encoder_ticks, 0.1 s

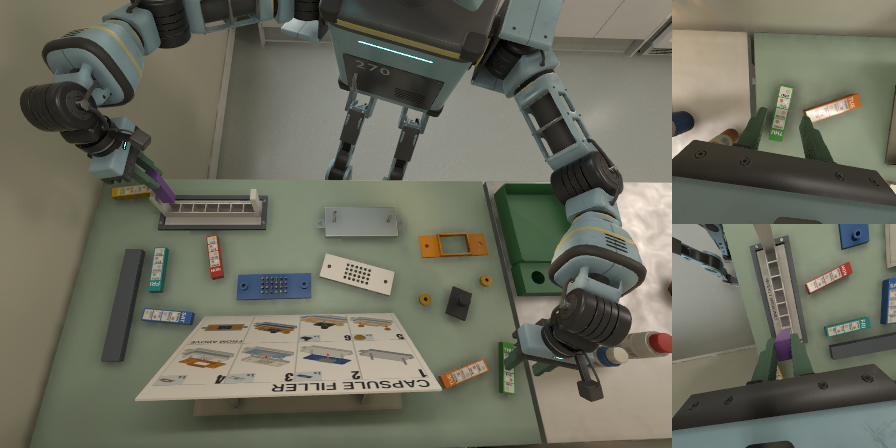R joints 128 45 -89 56 -73 103 -96, 603 -382 167, -9 24 -97, 93 36 0, 19. L joints 104 42 -58 56 -117 86 17, 693 445 81, 31 5 -95, 14 -99 -1, 46. Torso joints 395. Base. Camera 849 62 799, -40 -8 -91, -32 94 6
3502,2555,1034,2686,1213,3214,955,19,3233,2524,1393,2690,713,3026,2238,46,395,0,0,2048

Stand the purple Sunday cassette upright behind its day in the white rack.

3472,2564,1034,2698,1206,3184,949,14,3233,2524,1393,2690,713,3026,2238,46,395,0,0,2048
